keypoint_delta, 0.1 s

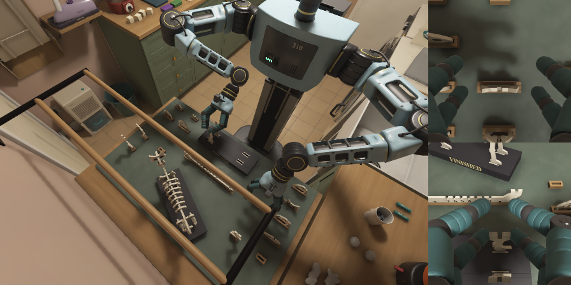R -12 629 423, -50 59 -63, -78 0 62, 17, tips 19 -17 131, 19 16 131, -19 18 132, -19 -18 131. L 168 691 152, -32 87 -39, -78 0 63, 72, tips 19 44 131, 19 -44 131, -19 -44 131, -19 44 131. Base. Camera 1661, 1 87 49, 100 -1 0

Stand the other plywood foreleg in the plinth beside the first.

R500501500504500497497500503t500500500i500500500m500482493r500517493 L500504500497500503504500497t500500500i500500500m500499500r500501499 B500500500
